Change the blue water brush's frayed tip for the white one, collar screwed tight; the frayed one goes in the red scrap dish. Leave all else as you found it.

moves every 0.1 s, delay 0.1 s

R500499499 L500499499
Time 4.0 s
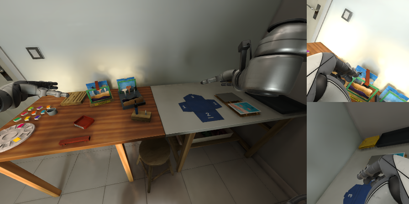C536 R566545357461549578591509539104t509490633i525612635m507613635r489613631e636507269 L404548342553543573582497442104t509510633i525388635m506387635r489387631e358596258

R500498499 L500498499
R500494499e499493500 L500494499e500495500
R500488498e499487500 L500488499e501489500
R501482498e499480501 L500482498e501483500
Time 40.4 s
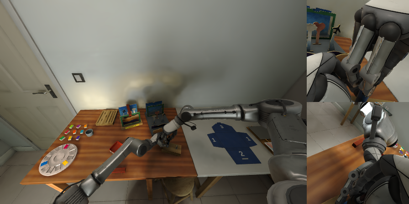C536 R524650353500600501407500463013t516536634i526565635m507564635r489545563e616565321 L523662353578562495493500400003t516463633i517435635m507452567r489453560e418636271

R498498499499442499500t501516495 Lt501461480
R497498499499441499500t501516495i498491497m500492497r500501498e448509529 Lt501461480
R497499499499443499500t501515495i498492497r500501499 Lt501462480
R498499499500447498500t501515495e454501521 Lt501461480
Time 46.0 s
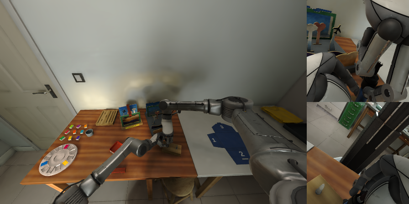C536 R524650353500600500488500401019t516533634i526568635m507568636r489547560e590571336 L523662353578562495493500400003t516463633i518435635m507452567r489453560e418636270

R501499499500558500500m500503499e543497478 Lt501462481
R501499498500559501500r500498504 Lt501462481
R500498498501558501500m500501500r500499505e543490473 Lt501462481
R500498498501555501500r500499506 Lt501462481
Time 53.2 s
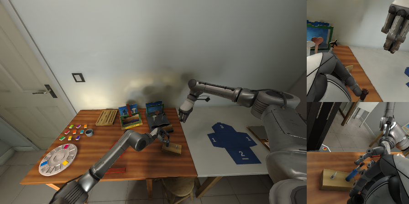C536 R554630379500600500425500434014t516535634i526565635m507564635r489546560e611558326 L523647353579562495493500400009t516468634i517432635m507453581r489457571e417634274

Rt498517494 L499500498t501497500i500504500
Rt498515495 Lt500497500i500504500
Rt498515496m500494498 Li500504500
Rt498515495 Lt500497500i500504500
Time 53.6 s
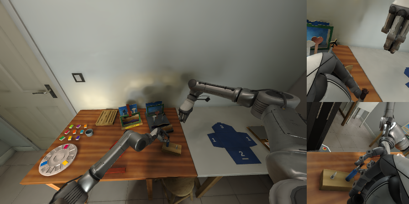C536 R554630379500600500425500434014t516535634i526565635m507565635r489546560e611558326 L523647353579561495493500400003t516464634i517436635m507453580r489457571e416634273

Rt498516495 Lt500497500i500504500
Rt498515495 Lt500497500
Rt498514496i498491497m499495498 Lt499500500i500501500
Rt498513496 Lt500494498i501507497m500500498r500500499
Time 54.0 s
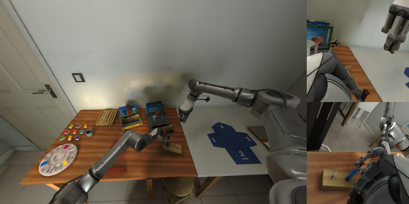C536 R554630379500600500425500434014t516535634i526565635m507565635r489546560e611558326 L523647353579561495493500400000t516462634i517438636m507453580r489457571e416634273

Rt498512496i498492497 Lt501487496i502513495m500500496r500500497
Rt498512496m500496498 Lt502484494i503515494
Rt498512496 Lt501485494m500500497r500500497
Rt498514496i498491497m500495498 Lt501485494i502515494m500500497r500500497
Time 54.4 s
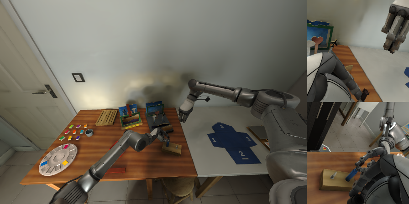C536 R554630379500600500425500434014t516534634i526565635m507564635r489546560e611558326 L523647353579561495493500400000t517460633i518440635m507453576r489457568e416634273

Rt498517494i498490496m500494497 Lt501485495i502515494m500500497r500500497
Rt498518494i498489496m500493497 Lt501485495m500500497r500500497
Rt498518494 Lt501485495m500500497r500499497
Rt498518494 L499494499t501485495m500500497r500499497e503500500
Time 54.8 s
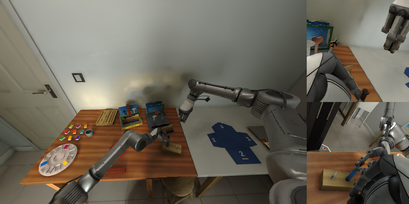C536 R554630379500600500425500434014t516535634i526565635m507564635r489546560e611558326 L523647353579561495493500400000t517460633i518440635m507452573r489457565e416634273

Rt498518494 L499486499t501485495m500500497r500499497
Rt498518494 L494481499500499502500t501485495m500500497r500499498
Rt498518494 L485480499500498505500t501485495m500500497
Rt498518494 L472487499498496510500t501485495m500499498r500498499
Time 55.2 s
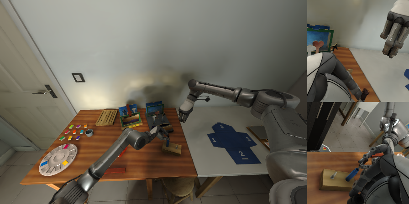C536 R554631379500600500425500434014t516535634i526565635m507564635r489546560e611558326 L520641353577564496495500400000t517460634i518440635m507452569r489455561e415633274

Rt498518494 L458498499497494516500t501485495e480490506
Rt498518494 L448504500496492520500t501485495e476488506
Rt498518494 L443506500496491522500t501485495e474484508
Rt498518494 L440506501495491523500t501485495e473480510
